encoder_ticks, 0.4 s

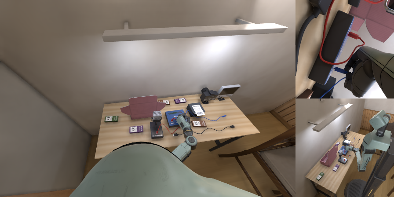R joints 64 -1 94 74 -51 -156, 468 -428 85, 59 -76 -27, 80 60 4, 0, tips 13 55 124, 25 65 130, 8 54 76, -14 51 68. Torso joints 677. Base. Camera 102 -11 852, 63 -12 -77, -19 -98 0
2781,2032,3115,2885,1463,271,0,13,55,124,25,65,130,8,54,76,-14,51,68,677,0,0,2048

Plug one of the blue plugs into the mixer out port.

2781,2032,3085,2899,1467,235,0,26,74,112,30,42,114,8,54,76,-14,51,68,675,0,0,2048
